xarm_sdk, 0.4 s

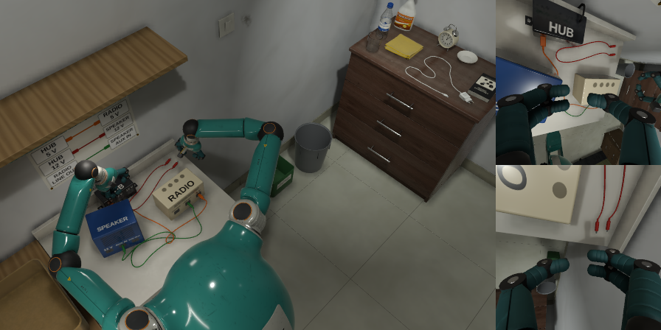R 541 -406 153, 29 -10 -95, 94 21 26, 23, tips 0 -21 129, 12 20 131, -12 20 131. L 569 -84 246, 8 -42 -90, 0 -91 42, 23, tips 0 20 129, 12 -19 131, -12 -19 130. Base. Camera -371 303 1553, 39 -47 -80, -77 -64 0
right.set_servo_cartesian([540.6, -406.1, 153.0, 164.6, 8.7, 100.1])
right.set_gripper_position(158)
right.move_thumb(0.0, -20.9, 129.5)
right.move_index(11.5, 19.7, 130.6)
right.move_middle(-11.5, 19.7, 130.6)
left.set_servo_cartesian([569.5, -84.3, 245.6, 155.0, -4.3, 2.1])
left.set_gripper_position(152)
left.move_thumb(0.0, 20.3, 129.5)
left.move_index(11.5, -19.3, 131.0)
left.move_middle(-11.5, -19.2, 130.4)
base.move(0.0, 0.0, 0.0)

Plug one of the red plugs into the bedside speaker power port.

right.set_servo_cartesian([539.8, -405.5, 153.9, 164.5, 8.8, 100.0])
right.set_gripper_position(159)
right.move_thumb(0.0, -21.1, 129.5)
right.move_index(11.5, 19.8, 130.5)
right.move_middle(-11.5, 19.8, 130.5)
left.set_servo_cartesian([568.6, -83.6, 246.2, 155.0, -4.3, 2.1])
left.set_gripper_position(151)
left.move_thumb(0.0, 20.6, 129.5)
left.move_index(11.5, -19.0, 130.6)
left.move_middle(-11.5, -19.0, 130.3)
base.move(15.9, -2.3, 4.3)
